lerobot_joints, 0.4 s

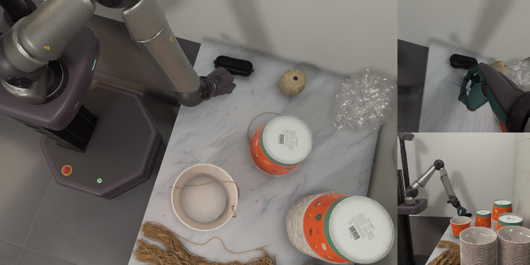R joints -24 49 -15 112 -75 -37 38, 477 177 26, 0 0 -100, 50 87 0, 0, tips 18 38 107, 20 50 107, 7 45 64, -10 42 57, -22 41 52. Torso joints 660. Camera 536 -207 1018, -7 23 -97, 96 29 0
{"j1.pos": -23.9, "j2.pos": 48.6, "j3.pos": -15.5, "j4.pos": 112.4, "j5.pos": -75.4, "j6.pos": -37.4, "j7.pos": 38.4, "grip.pos": 0, "thumb_x.pos": 17.7, "thumb_y.pos": 38.0, "thumb_z.pos": 106.8, "index_x.pos": 20.3, "index_y.pos": 50.1, "index_z.pos": 106.8, "middle_x.pos": 6.5, "middle_y.pos": 44.5, "middle_z.pos": 64.3, "ring_x.pos": -9.7, "ring_y.pos": 41.9, "ring_z.pos": 57.4, "little_x.pos": -21.6, "little_y.pos": 41.1, "little_z.pos": 52.2, "t1.pos": 659.9}

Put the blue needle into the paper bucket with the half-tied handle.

{"j1.pos": -17.8, "j2.pos": 46.8, "j3.pos": -15.9, "j4.pos": 114.4, "j5.pos": -76.1, "j6.pos": -45.7, "j7.pos": 36.4, "grip.pos": 0, "thumb_x.pos": 18.4, "thumb_y.pos": 42.7, "thumb_z.pos": 104.4, "index_x.pos": 20.4, "index_y.pos": 47.5, "index_z.pos": 105.6, "middle_x.pos": 6.5, "middle_y.pos": 44.6, "middle_z.pos": 64.2, "ring_x.pos": -9.8, "ring_y.pos": 42.1, "ring_z.pos": 57.2, "little_x.pos": -21.2, "little_y.pos": 40.7, "little_z.pos": 52.3, "t1.pos": 659.9}
